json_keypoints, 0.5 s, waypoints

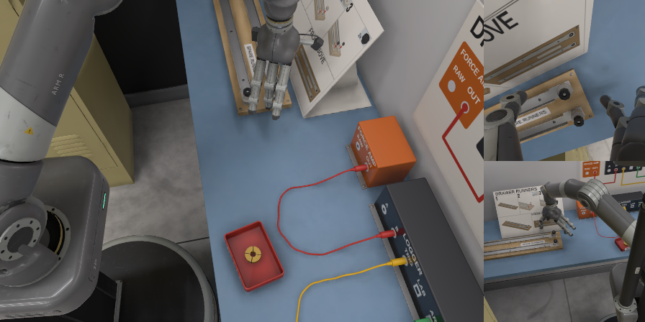R 551 451 78, 0 0 -100, -37 -93 0, 139, tips 0 -83 177, 30 124 157, 0 79 179, -30 125 157. Camera 450 -239 820, -1 52 -86, 100 -6 -5
{"arm": {"points": [550.4, 451.4, 198.0, 579.9, 525.2, 78.2, 521.8, 377.6, 77.9], "thumb": [0.0, -82.5, 176.6], "index": [30.3, 124.4, 157.2], "middle": [0.0, 79.4, 178.8], "ring": [-30.3, 124.6, 156.9]}}

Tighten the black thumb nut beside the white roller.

{"arm": {"points": [550.6, 451.0, 194.8, 540.1, 513.3, 74.8, 562.1, 388.9, 74.8], "thumb": [0.0, -68.6, 175.9], "index": [30.3, 123.9, 157.4], "middle": [0.0, 58.0, 178.0], "ring": [-30.3, 124.9, 156.6]}}
